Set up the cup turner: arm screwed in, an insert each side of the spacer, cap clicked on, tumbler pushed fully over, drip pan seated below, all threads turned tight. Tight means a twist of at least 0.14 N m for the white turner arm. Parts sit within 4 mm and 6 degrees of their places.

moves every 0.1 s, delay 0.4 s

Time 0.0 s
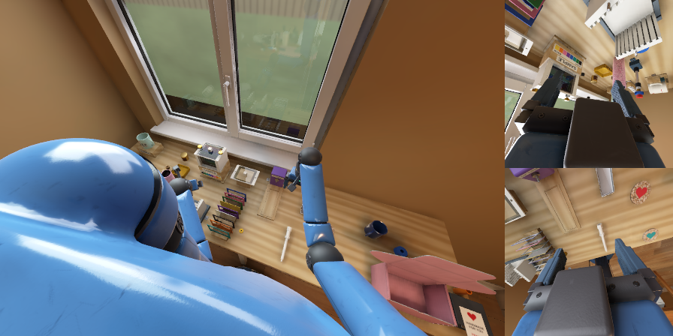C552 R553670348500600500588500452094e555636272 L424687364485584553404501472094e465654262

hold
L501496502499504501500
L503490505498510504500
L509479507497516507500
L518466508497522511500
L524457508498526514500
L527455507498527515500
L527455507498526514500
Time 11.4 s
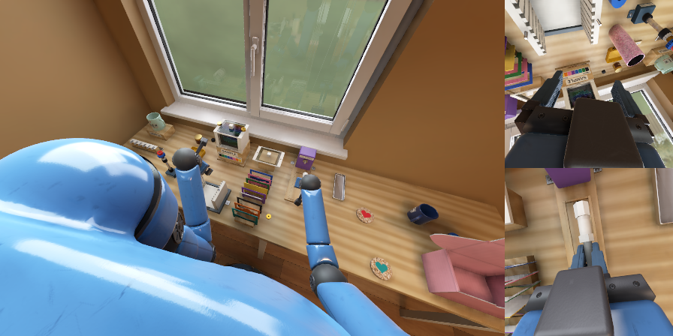C552 R568689369517586547594500466015e557643261 L444651371492583556420461546094e460654278

hold
hold
hold
hold
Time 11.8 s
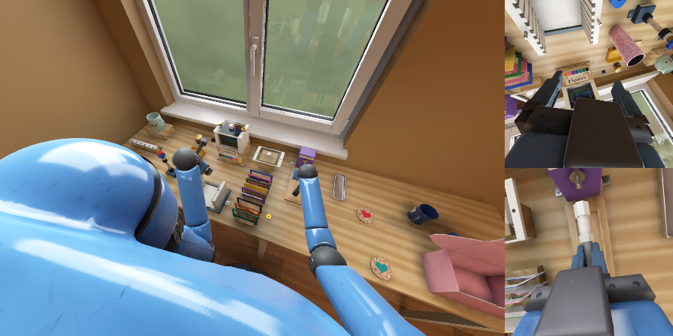C552 R567688377517587547594500466015e557638270 L444651371492583556420461546094e460654278

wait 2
R502499505
R504499511
R504499513
R504499512
R504499510
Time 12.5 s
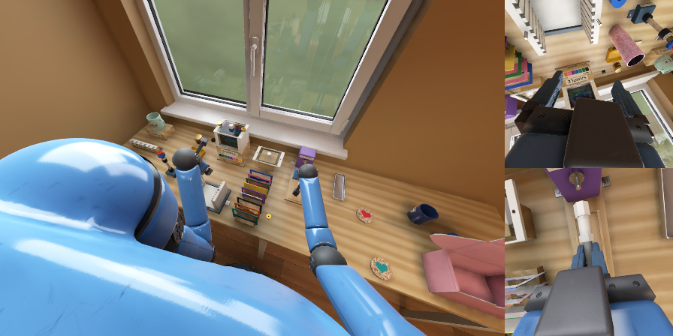C552 R568688377517587547594500466015e557638270 L444651371492583556420461546094e460654278

R504499508
R502499505
hold
hold
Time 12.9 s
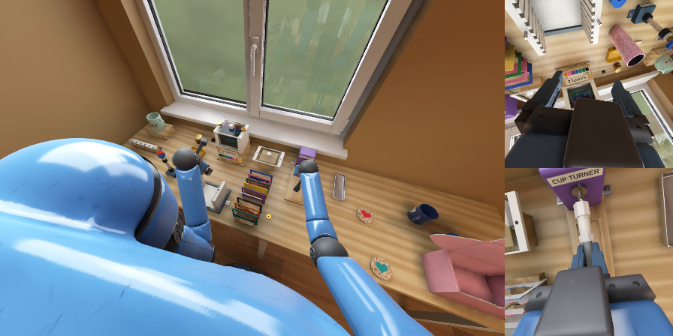C552 R570688383517587547594500466015e557634275 L444651371492583555420461546094e460654278

hold
hold
hold
R499499500
hold
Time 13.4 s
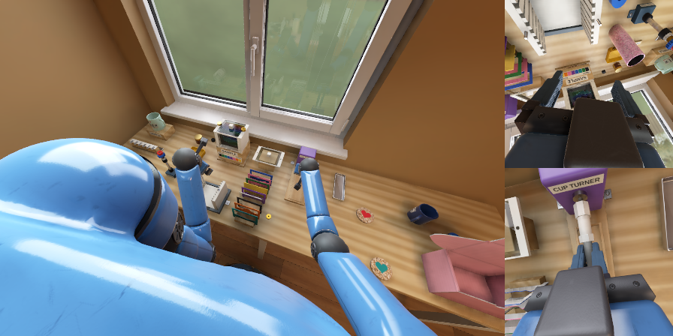C552 R570688385517587547594500466015e558632277 L444651371492583556420461546094e460654278

hold
R501499502
R501499504
R502499505
R502499505
hold
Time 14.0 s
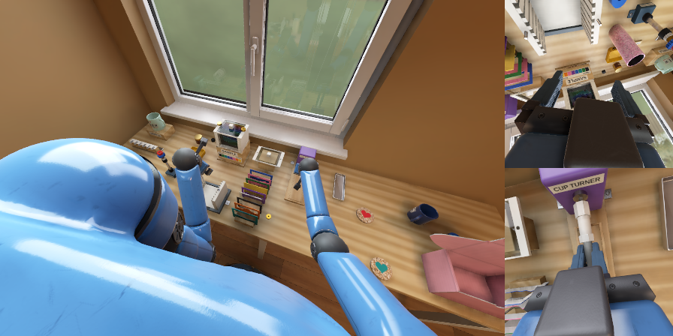C552 R570687385517587546594500466015e558632277 L444651371492583556420461546094e460654278

hold
hold
R500499502
R500499501500500500521
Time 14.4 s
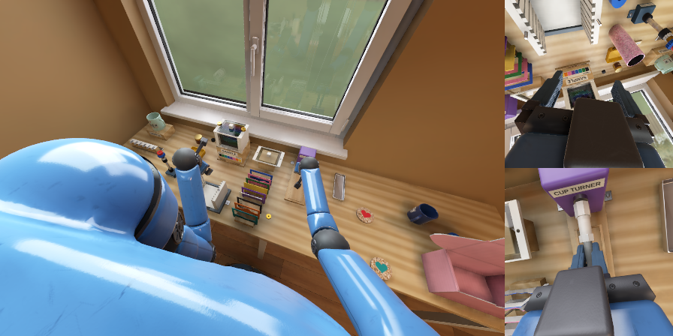C552 R571688386517587546594500466015e558630280 L444651371492583556420461546094e460654279

hold
hold
hold
hold
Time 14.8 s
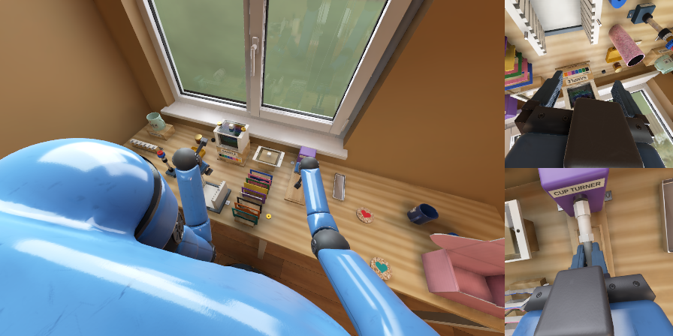C552 R571688386517587546594500466015e558630280 L444651371492583556420461546094e460654278

hold
R499498498 L499500500500501501478
R497489494 L495502500500507503500
R496480489500500499504 L489504501499514507500
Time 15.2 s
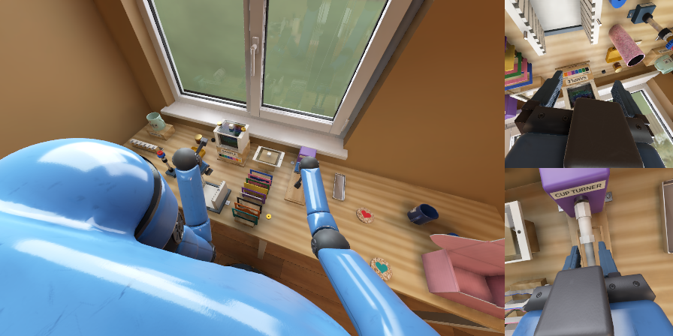C552 R571687386517587546594500466036e558630280 L444651371492583555420461546094e460654278

R497475485500496495500 L483507501499523511500
R498476485498491490500 L477509501499529515500
R502483488496485482500 L475510501500532516500
R507491492494480474500 L475511502500533517500
R508495494493477471500 L475511502500533517500
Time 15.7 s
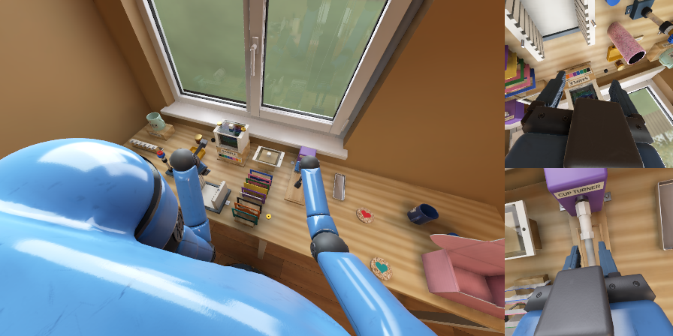C552 R570683384517587546594499466036e557632277 L441652371493583556428457554077e459654278

R508497495492477471500 L475511502501533517500
R507498494491478471500 L475512501502532517500
R507498494491478471500 L476515499503532517500
R506499494490479471500 L477517499503533517500
